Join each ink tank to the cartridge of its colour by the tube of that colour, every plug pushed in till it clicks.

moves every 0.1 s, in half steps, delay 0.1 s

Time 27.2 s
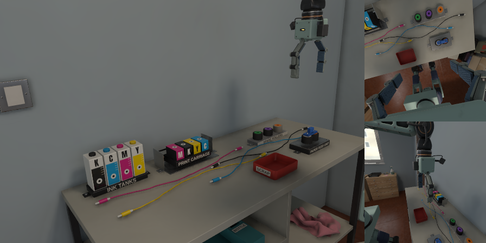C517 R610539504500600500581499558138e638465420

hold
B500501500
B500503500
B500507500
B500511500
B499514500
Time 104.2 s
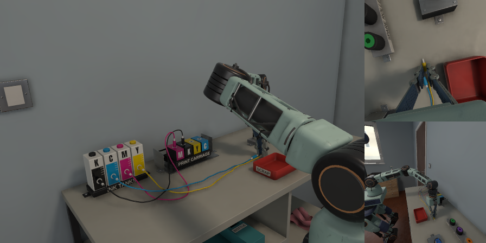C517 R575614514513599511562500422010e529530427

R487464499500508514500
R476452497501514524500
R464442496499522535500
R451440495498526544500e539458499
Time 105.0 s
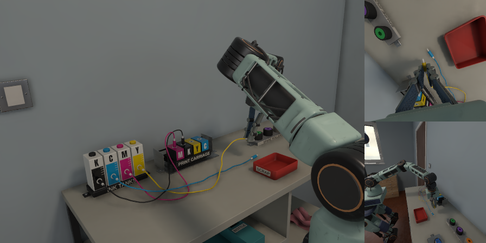C517 R559594512470594513531523408010e539513425

R425462490499530549500
R425468490499530549500
R423476491499528549500
R422484493499528549500
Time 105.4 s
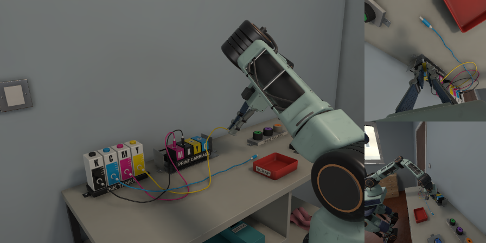C517 R543586510441578524499528404010e541505420

R420490492499528547500e490480482
R418494491498530548500e486486484
R422498496500530548500
R432502502500528548500
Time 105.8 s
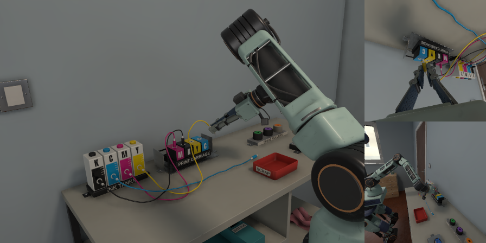C517 R525584508424553538468522408010e539501417

R442504513499528547500
R450510523498526544500
R463514524500522538500
R475518520501518529500
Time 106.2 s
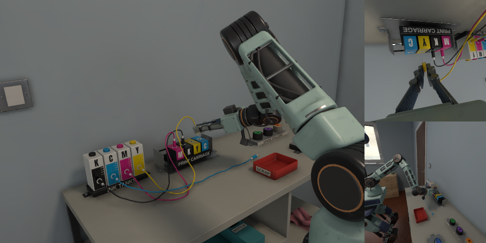C517 R514585511420529552448509415010e539503419

R487516513501512517500e491526513
R493512507499506509500
R496506502
hold
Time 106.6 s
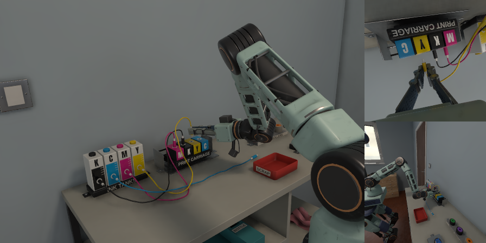C517 R510589514422517560439500421010e538509422

hold
hold
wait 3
R500506500502500501500
R500512500
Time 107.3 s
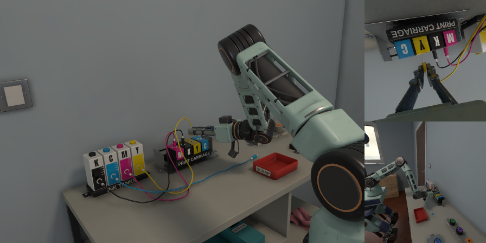C517 R510589514422517560439500421010e538509422

R498516499503500499500
R498520499
R501528498498500499500
R503532499498500496500
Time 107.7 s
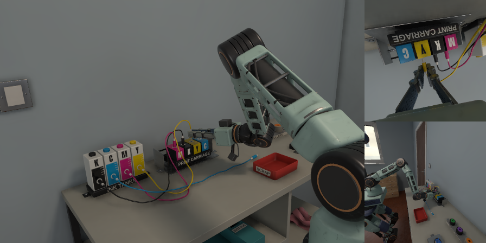C517 R510592514422516560439501421010e538512423

R504536498494500494500
R504548498492502490500
R505552496
R505556496490500489500
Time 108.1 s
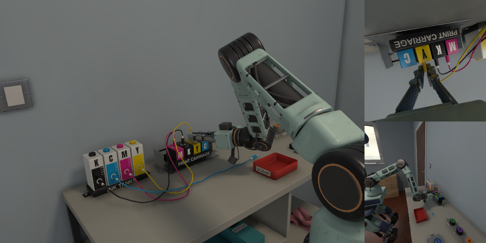C517 R510594514422516560439502421010e538514425

R507556497486500489500e490512501
hold
hold
hold
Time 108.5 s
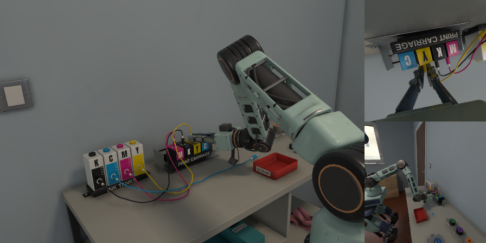C517 R510596514422516560440502420010e537515425

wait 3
R504526498494502494500
R500506500498500499500
R500502500500500500500
R500502500500500500511
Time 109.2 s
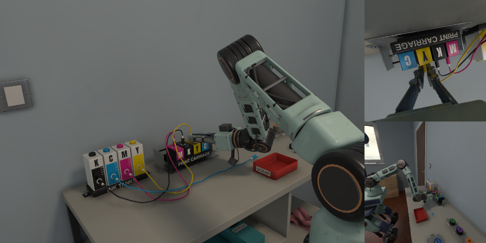C517 R510596514422516560439501421010e538515425

hold
hold
hold
R500500500500500500505
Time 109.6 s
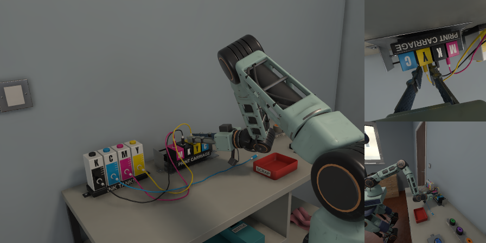C517 R510596514422516560439501421021e538515425

R505498496
R514496490501500498500
R531494477500498496500
R546492468499494490500e509482494
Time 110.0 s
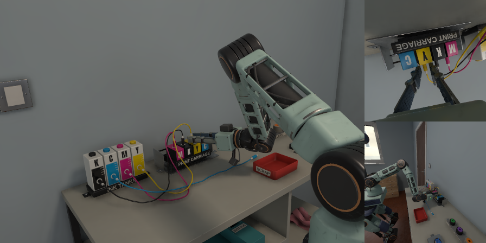C517 R511595513422516560439502421027e538514425

R555492469501486479500e509482494
R555494473502480471500e510480492
R551498487500476462500e507484493
R546500498502472456500e499492494
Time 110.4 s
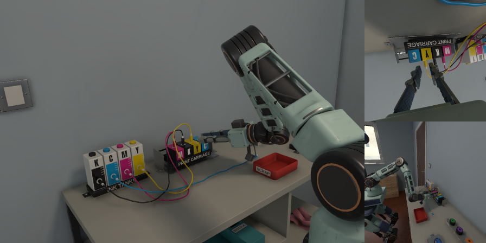C517 R522594506420527553447510416026e540509423

R543502504501470453500
R541504502501470453500
R543504504503470454500
R543504504503472454500
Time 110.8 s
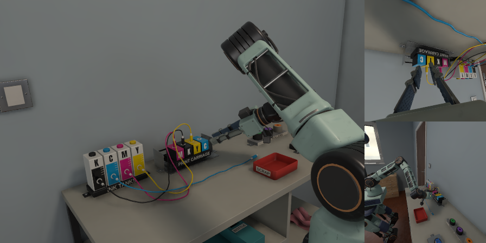C517 R532594506424553536473525407026e540508422

R542504505503472454500
R542502505503472454500e480516502
R543504504501472453500
R541504502501472453500
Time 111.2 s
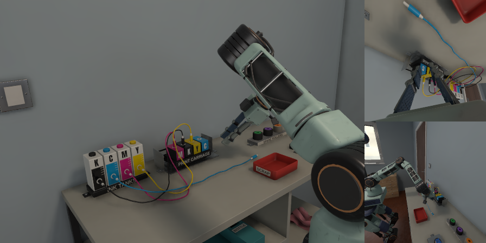C517 R541595507440577523504531405026e537510422

R543504504503470454500
R542506505503472454500
R542512505503472454500
R540514504503472454500e466530497
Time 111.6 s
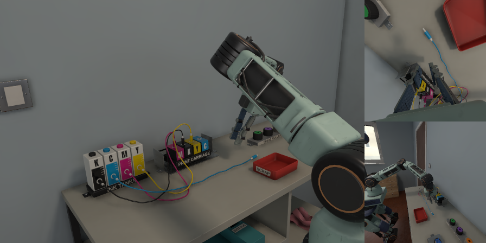C517 R551596508466593513534525409026e533514422

R543514504503472454500e463532495
R540514504502472456500e462532492
R537518505501476461500
R533520504502480468500
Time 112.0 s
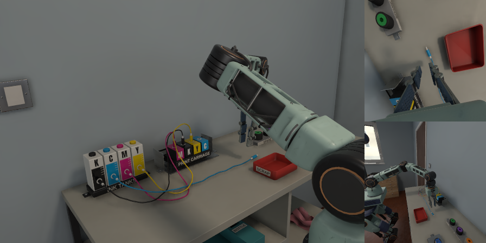C517 R560598509496599511559511420026e526520421

R524518503502486478500
R513512501501494487500
R506506502
hold
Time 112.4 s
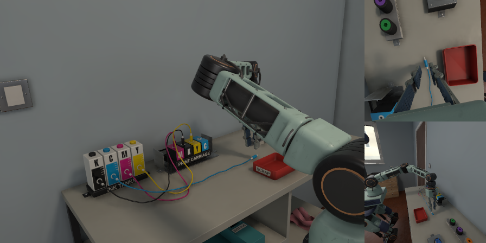C517 R565602509513598512568500427026e521525420

R501502498500500500500
hold
hold
hold
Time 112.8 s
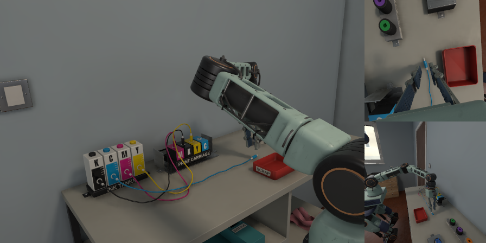C517 R565602509513598512568500427026e521525420

hold
R500510500500500500494
R500522500
R500534500500498500500
R500540500
R500538500
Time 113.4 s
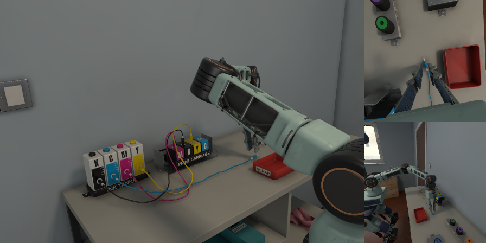C517 R565607509513598512569500427021e521526421

R500532500
R500520500
R500512500e496512502
hold
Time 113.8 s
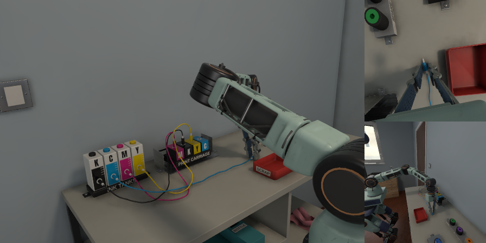C517 R565614509513598512569500427020e520529422

hold
hold
R500500500500500500480
hold
hold
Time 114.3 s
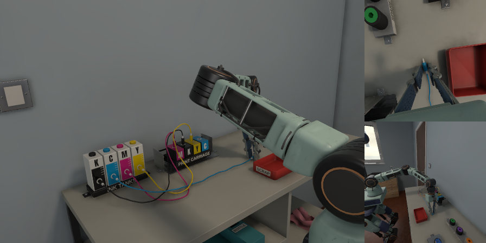C517 R565614509513598512569500428020e520530422

hold
hold
hold
hold
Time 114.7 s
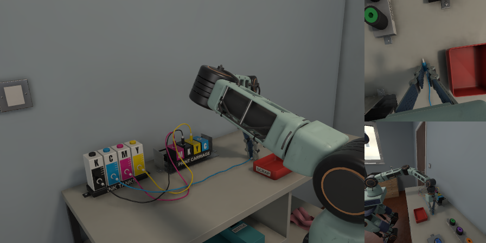C517 R565614509513598512569500428011e520530422

hold
R500494500499500502500
R497486501500502504500
R493472500500506512500
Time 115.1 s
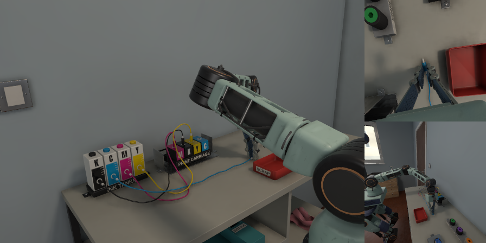C517 R565614509512599512569500428010e520530422

R486462500500512519500
R477454502498520529500
R470450502496526540500
R467450503497528546500
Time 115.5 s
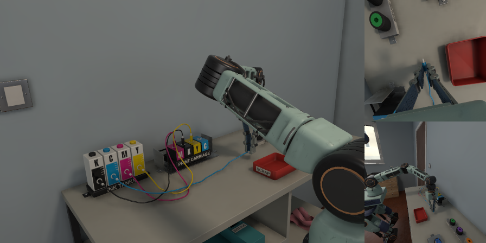C517 R562606510500599511561509422010e525523423

R463450502499528547500e545464507
R460454503497528546500e537472505
R457458504497530546500
R456460505497530546500
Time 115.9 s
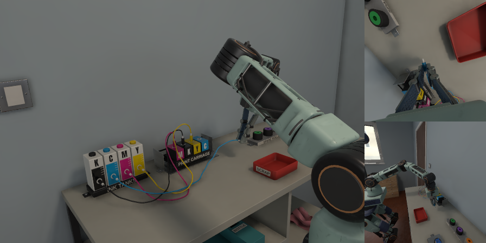C517 R554595510469594512538524410010e535516424

R453460503497528546500
R452466505497528546500
R449474506498528544500
R446484506498528544500e503486492
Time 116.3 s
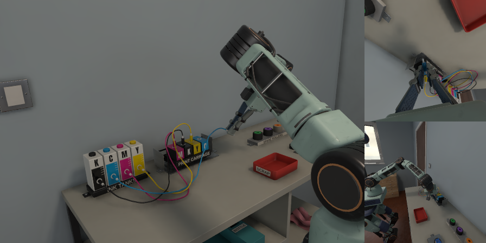C517 R544587511443580521507530405010e540509423

R442490506497530546500e498490492
R441496507497528546500e499494494
R445496508498528544500
R454500513496528543500
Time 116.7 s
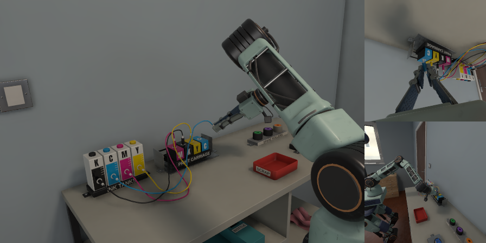C517 R530585513424554536474524407010e541506421

R458504518497530546500
R464508522496528543500
R470512521497526538500
R477514518498522532500
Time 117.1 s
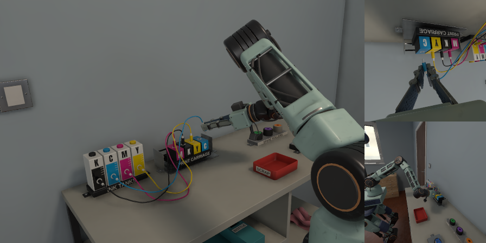C517 R522585516420532550451511414010e542508423

R481516514499516523500e494526513
R490514508499508513500
R495512504500504507500
R498504503
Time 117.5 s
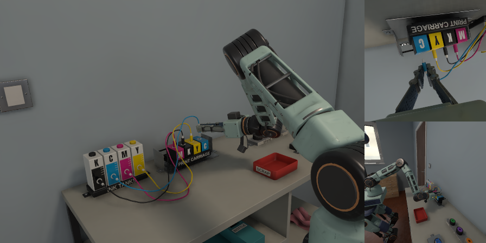C517 R518588520422518559440500420010e541512425

hold
hold
hold
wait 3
R501506498
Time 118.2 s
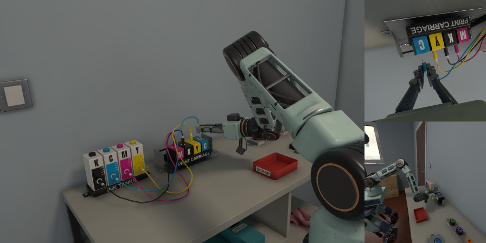C517 R518589520422517560439500421010e541513426

R501512498
R501518498
R500520500
R500524500499500497500
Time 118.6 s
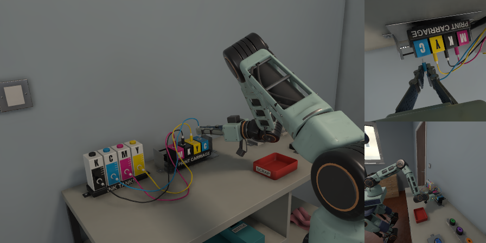C517 R518592520422517560439500421010e542515427

R501530498498500496500
R504540498494500494500
R504548498491500492500
R505552496490500489500
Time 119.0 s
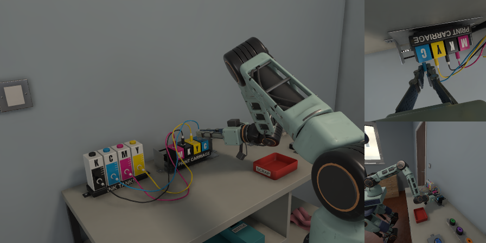C517 R518594520421517560440501420010e542517428

R505558496489502488500e487514501
Re487514501
hold
hold
